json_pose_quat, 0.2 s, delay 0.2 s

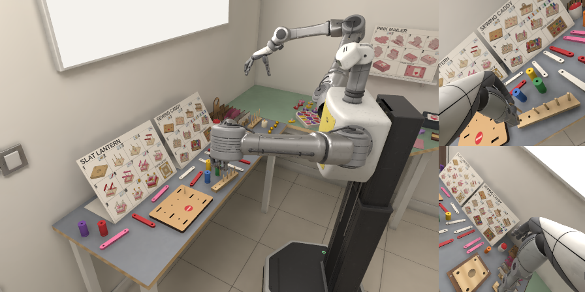R 412 -534 1217, 0 0 -100, 100 0 0, 104, tips 9 -10 133, 25 112 135, 7 113 135, -11 113 131. L 540 -33 910, 0 0 -100, -93 37 0, 0, tips 18 -42 122, 19 -59 123, 7 -47 70, -11 -45 62. Base. Camera 383 1064 1720, 12 -84 -52, -99 -16 2
{"right": {"position": [0.412, -0.534, 1.217], "rotation": [0.001, -0.707, -0.707, 0.000], "gripper": 0.104, "thumb": [0.009, -0.010, 0.133], "index": [0.025, 0.112, 0.135], "middle": [0.007, 0.113, 0.135], "ring": [-0.011, 0.113, 0.131]}, "left": {"position": [0.540, -0.033, 0.910], "rotation": [0.000, -0.561, 0.828, 0.000], "gripper": 0.000, "thumb": [0.018, -0.042, 0.122], "index": [0.019, -0.059, 0.123], "middle": [0.007, -0.047, 0.070], "ring": [-0.011, -0.045, 0.062]}, "base": [0.000, 0.000, 0.000]}

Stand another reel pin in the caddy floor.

{"right": {"position": [0.413, -0.534, 1.217]}, "left": {"position": [0.541, -0.033, 0.912], "rotation": [0.001, -0.561, 0.828, 0.002], "thumb": [0.018, -0.049, 0.120], "index": [0.020, -0.053, 0.120], "middle": [0.007, -0.048, 0.068], "ring": [-0.011, -0.045, 0.061]}}
